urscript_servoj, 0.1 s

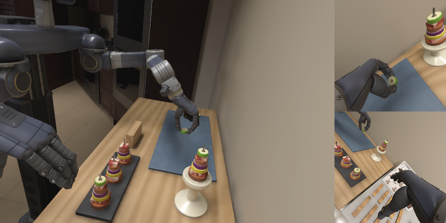R joints 76 82 -42 82 91 -103 -24, 442 -433 272, -1 1 -100, 88 48 0, 96, tips 15 -12 123, 21 106 124, 4 106 125, -13 107 122, -28 104 102. L joints 18 98 -89 77 62 -80 72, 612 55 164, 1 0 -100, -98 -18 -1, 23, tips 15 -26 125, 24 -64 125, 7 -64 125, -10 -41 57, -22 -41 52. Torso joints 578. Base. Camera 717 -625 542, -24 88 -42, 94 32 12
servoj([1.3184, 1.4346, -0.7296, 1.4274, 1.5817, -1.7935, -0.4135]) # right
rq_move(0) # right
set_thumb([0.015, -0.012, 0.123]) # right
set_index([0.021, 0.106, 0.124]) # right
set_middle([0.004, 0.106, 0.125]) # right
set_ring([-0.013, 0.107, 0.122]) # right
set_little([-0.028, 0.104, 0.102]) # right
servoj([0.3097, 1.7051, -1.5479, 1.3418, 1.0803, -1.3968, 1.2552]) # left
rq_move(193) # left
set_thumb([0.015, -0.026, 0.125]) # left
set_index([0.024, -0.064, 0.125]) # left
set_middle([0.007, -0.064, 0.125]) # left
set_ring([-0.010, -0.041, 0.057]) # left
set_little([-0.022, -0.041, 0.052]) # left
set_torso([0.578])
set_base([0.000, 0.000, 0.0000])

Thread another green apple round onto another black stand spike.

servoj([1.3181, 1.4358, -0.7290, 1.4270, 1.5823, -1.7938, -0.4128]) # right
servoj([0.2266, 1.7265, -1.5442, 1.4058, 1.0858, -1.4830, 1.3747]) # left
rq_move(232) # left
set_thumb([0.016, -0.036, 0.122]) # left
set_index([0.023, -0.058, 0.124]) # left
set_middle([0.007, -0.059, 0.124]) # left
set_little([-0.021, -0.041, 0.052]) # left
